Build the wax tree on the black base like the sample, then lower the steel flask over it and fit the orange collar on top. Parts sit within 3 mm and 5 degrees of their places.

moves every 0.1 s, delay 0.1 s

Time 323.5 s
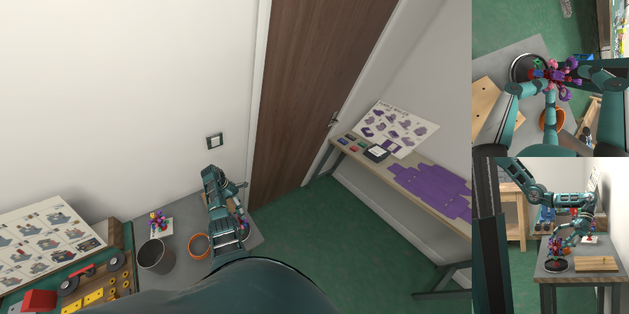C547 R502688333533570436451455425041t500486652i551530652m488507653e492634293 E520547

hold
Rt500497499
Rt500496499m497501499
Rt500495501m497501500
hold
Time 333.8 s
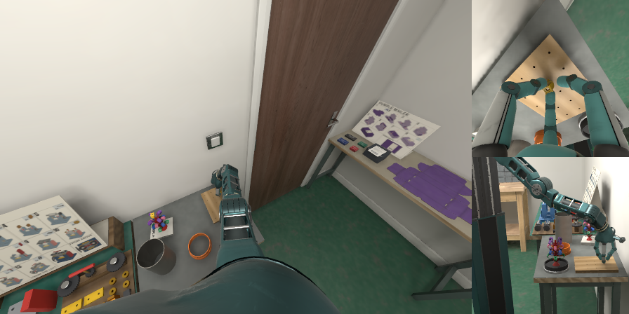C547 R479707376495600497572502430019t500484651i519511652m486508652e501624305 E520547

R500499500
R500497500
R500495500
R500492500
R500486500
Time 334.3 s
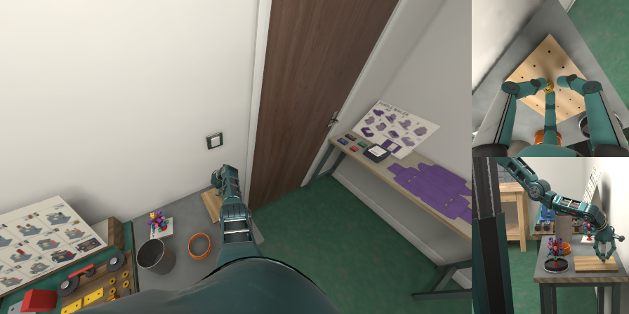C547 R479706376495600499572502430019t500484651i519511652m486508652e501627302 E520547

R501482499
R504480493500499501500
R508479487499497501500
R514479477499496501500
R518479471499496500500
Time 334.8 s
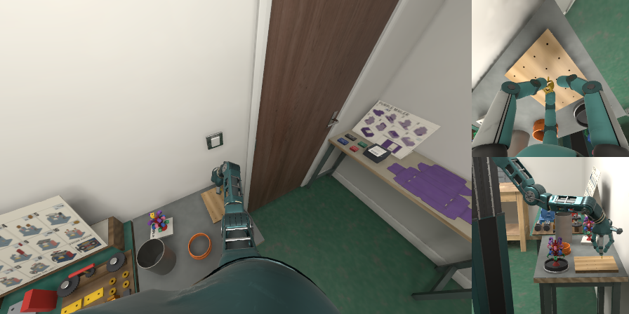C547 R482695371494600498574503433019t500484651i519511652m486508652e503634294 E520547

R521477464499496500500
R522474460500496500500
R523473458500496500500
R523473457499496500500
R523473458499496499500
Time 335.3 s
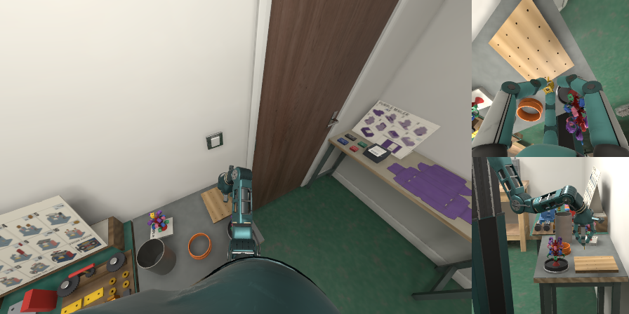C547 R492684353494600499578504438019t500484651i519511652m486508652e507643280 E520547

R523473459500496499500
R521475461500496499500
R519477465
R516481470499497499500
R513485476499497499500
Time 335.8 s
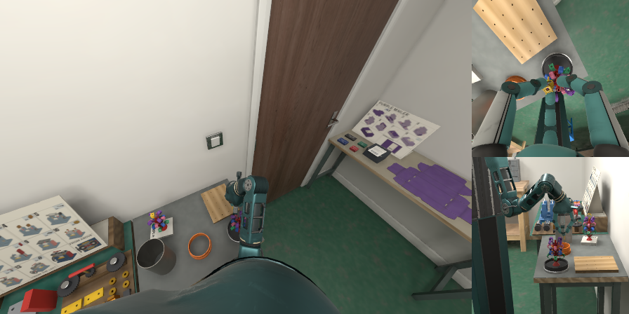C547 R504670332496600499582503443019t500484651i519511652m486508652e511648267 E520547

R510490482
R507494487500498500500
R504500493
R502504497
hold
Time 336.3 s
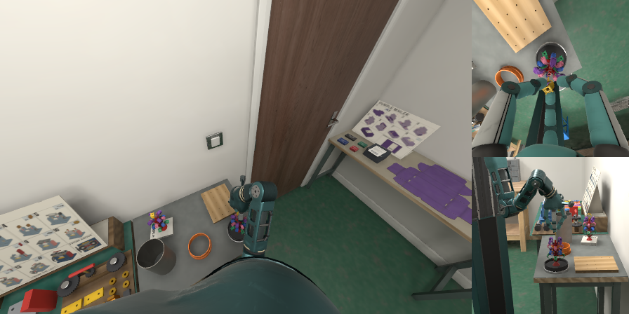C547 R507668326496600500584503445019t500484651i519511652m486508652e512649264 E520547

R500502500
hold
hold
hold
R500503501497499498500
R499507502496499497500
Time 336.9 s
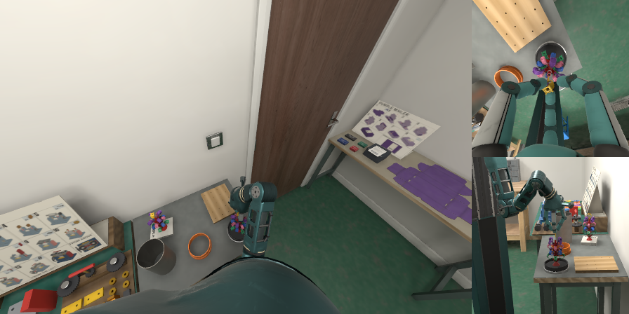C547 R507669326496600499584502445019t500484651i519511652m486508652e511649263 E520547

R499508502497499498500
R500508501
R500506500
R500505499
R500503499
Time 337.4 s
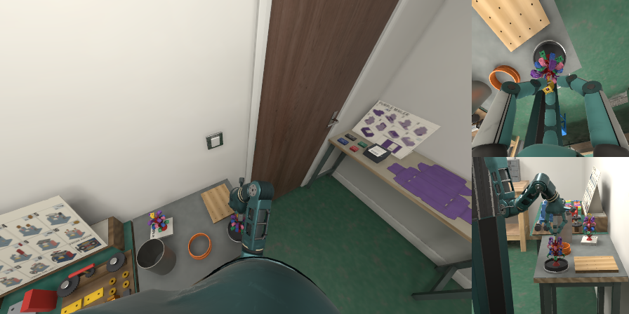C547 R507672326499600495584498446019t500484651i519511652m486508652e511649264 E520547

hold
hold
hold
R500503500
R500505500
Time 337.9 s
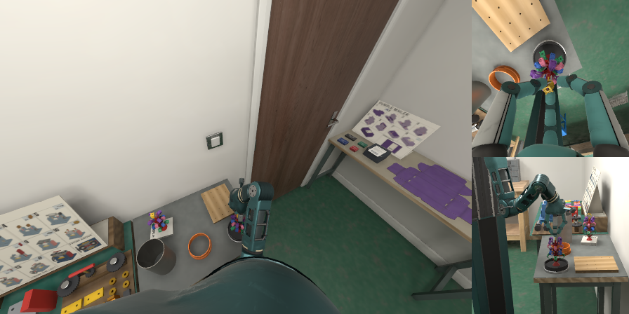C547 R507673326499600495584498446019t500484651i519511652m486508652e511649264 E520547

R500506500
R500504500
hold
R500501501
hold
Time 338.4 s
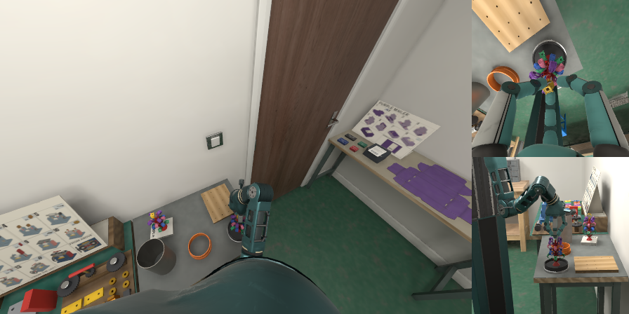C547 R507675326499600495584498446019t500484651i519511652m486508652e511649263 E520547

hold
R500501500
R500502500
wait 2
Rt500500501m501500500
hold
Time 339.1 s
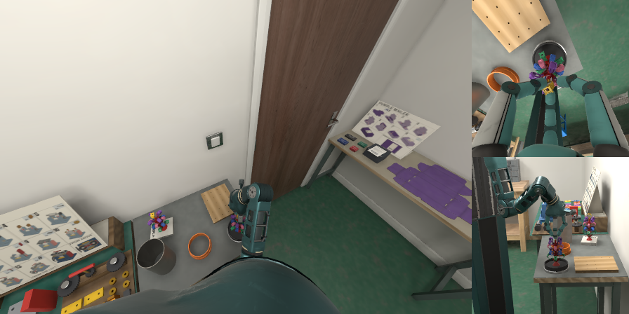C547 R507675326499600495584498446019t500484651i519511652m486508652e511649263 E520547

Rt500499500m499500500
Rt500499499i501501500m499501500
Rt500498499i502501500m498501500
Rt500498500i503502500m498501500
Rt500494500i506503500m494504500
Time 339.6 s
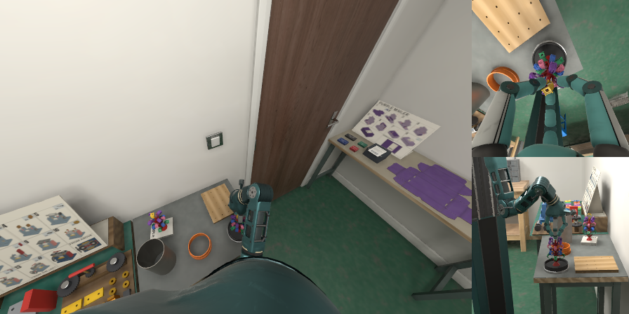C547 R507676326499600495584498446023t500482651i520511652m484509653e511649262 E520547

Rt500488501i510506501m489506500
Rt500484501i512507501m486508500
Ri508505500
Ri503502500
hold
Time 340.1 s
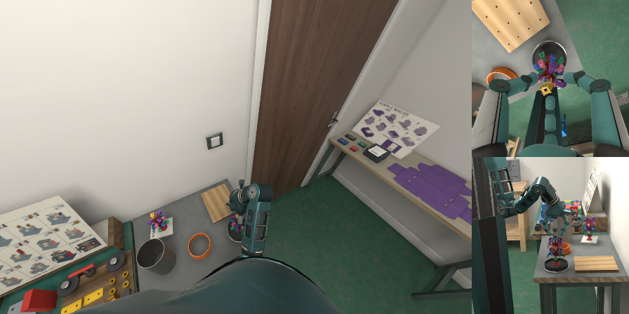C547 R507676326499600495584498446051t500467653i531518653m472516653e511649262 E520547

hold
R500498500
R500497500
R500494500
R500491501
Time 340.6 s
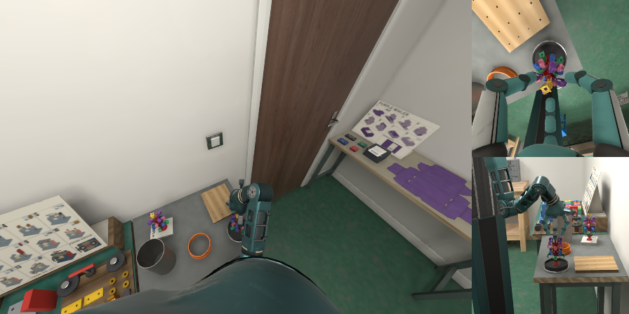C547 R507675326499600495584498446055t500465653i531518653m469518653e511649263 E520547

R500489501
R500489500
R500491500
R500493501
R500496501
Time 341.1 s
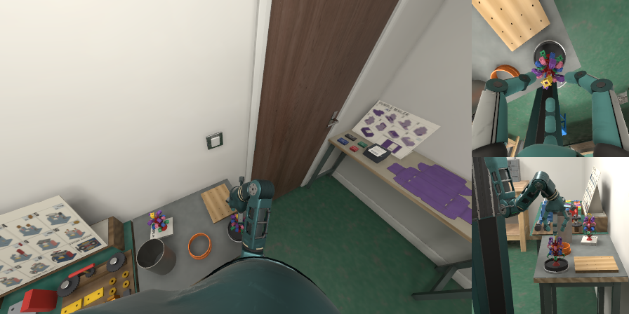C547 R507670326499600495584498446055t500465653i531518653m469518653e511648265 E520547

R500498500
hold
hold
hold
B496500500
B485500500
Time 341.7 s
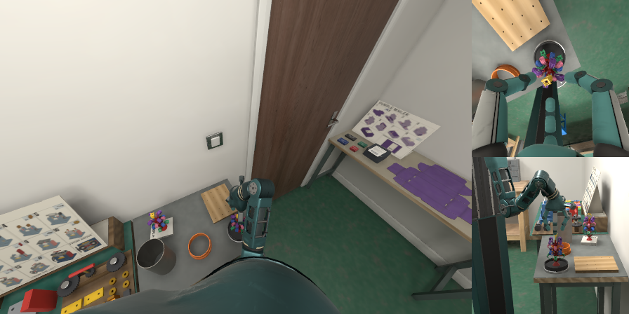C547 R507669326499600495584498446055t500465653i531518653m469518653e511648266 E520547

B469500500
B454500500
B445500500
B442500500
B447500500
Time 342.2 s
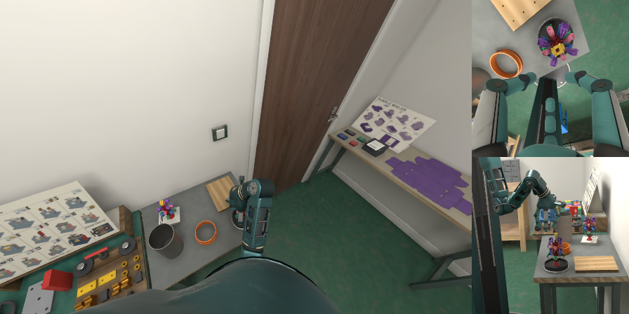C547 R507669326499600495584498446055t500465653i531518653m469518653e512648269 E520547

B457500500
B473500500
R502502506499500500500
R502502505
hold
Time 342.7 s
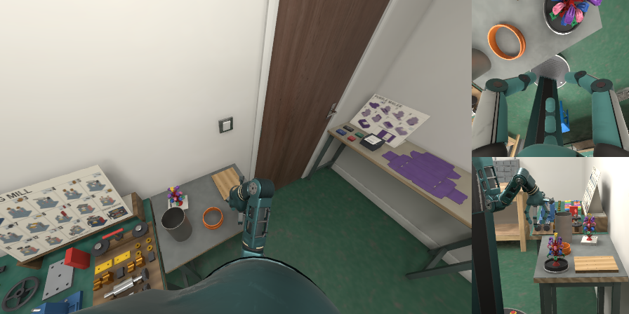C547 R507669327499600496584498446055t500465653i531518653m469518653e512648267 E520547

hold
hold
hold
hold
hold
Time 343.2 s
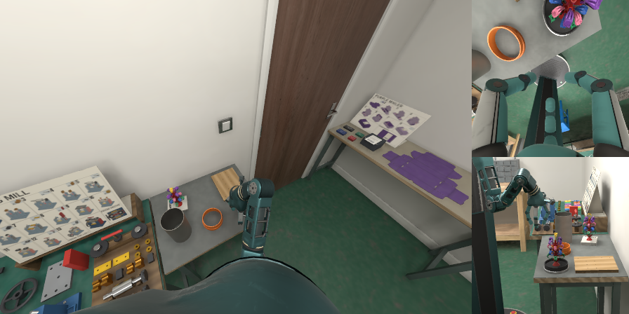C547 R507669327499600495584498446055t500465653i531518653m469518653e512648267 E520547

hold
R496500501t500496500i503502500m497502500
R489500499500499500500t500491500i508504500m492504500
R481500498500498500500t500486500i512507500m488507500
R475500498501498500500t500483500i515509500m485509500
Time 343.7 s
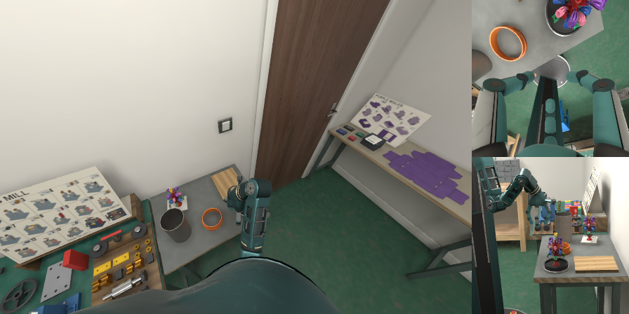C547 R503669326499600495585498447069t500457653i537521653m463521653e510648266 E520547

R468500499501497500500t500482500i516509500m484509500
R462500499501497500500t500482500i517510500m483510500
R455500499501496500500t500486500
R450501498501495500500m492505499
R448501498501495501500i503502499
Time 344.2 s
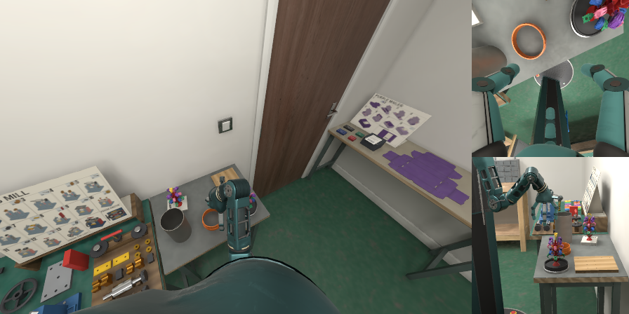C547 R483669325500600497588498453117t500433653i558533653m442533653e504649265 E520547

R447500498501495501500
R446500498501495501500
R447500498501495501500
R448500498501496501500
R449499498501496501500
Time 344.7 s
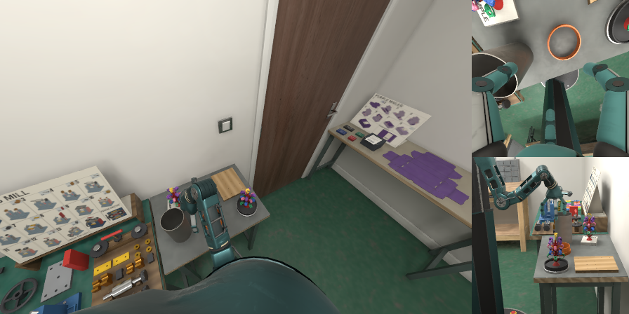C547 R455669324500600498592499461120t500432653i559534652m441534652e495647268 E520547

R453500497501496500500
R458500498501496500500
R466500498
R473499498501498501500
R480499499
